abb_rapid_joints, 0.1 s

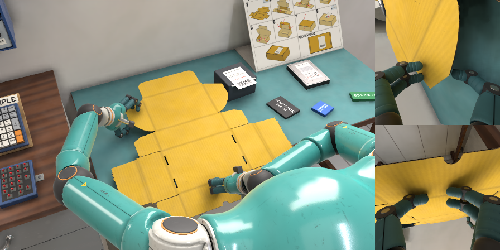R joints 73 35 -78 131 9 -104 13, 418 -20 -4, 70 9 -71, -1 99 12, 30, tips 0 -24 129, 12 23 130, -12 23 130. L joints 87 50 -62 54 116 -42 -54, 751 164 50, 47 -61 -64, -34 54 -77, 48, tips 0 33 129, 12 -32 131, -12 -32 131. Torso joints 406. Base. Camera -260 326 952, 69 -24 -69, -37 -93 -4
T_ROB_R: MoveAbsJ [73.3,34.7,-78.2,131.3,8.7,-103.5,12.9], vmax, fine, tool0;
T_ROB_R: g_MoveTo 29.8;
T_ROB_R: Set_thumb [0.0,-24.1,129.3];
T_ROB_R: Set_index [11.5,22.5,129.9];
T_ROB_R: Set_middle [-11.5,23.0,130.4];
T_ROB_L: MoveAbsJ [86.7,50.2,-61.7,53.5,116.3,-41.7,-53.7], vmax, fine, tool0;
T_ROB_L: g_MoveTo 47.9;
T_ROB_L: Set_thumb [0.0,32.9,129.2];
T_ROB_L: Set_index [11.5,-32.5,130.6];
T_ROB_L: Set_middle [-11.5,-31.8,130.7];
Set_torso [406.3];
Set_base [0.0,0.0,0.0];

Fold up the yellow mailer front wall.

T_ROB_R: MoveAbsJ [73.4,34.7,-78.2,131.3,8.8,-103.5,12.8], vmax, fine, tool0;
T_ROB_R: g_MoveTo 30.0;
T_ROB_R: Set_thumb [0.0,-24.2,129.4];
T_ROB_R: Set_index [11.5,22.7,130.8];
T_ROB_R: Set_middle [-11.5,23.4,130.3];
T_ROB_L: MoveAbsJ [89.1,49.1,-66.2,54.8,116.7,-38.5,-50.4], vmax, fine, tool0;
T_ROB_L: g_MoveTo 48.2;
T_ROB_L: Set_thumb [0.0,32.7,129.4];
T_ROB_L: Set_index [11.5,-32.9,130.4];
T_ROB_L: Set_middle [-11.5,-31.8,130.6];
Set_base [-0.1,0.0,0.0];
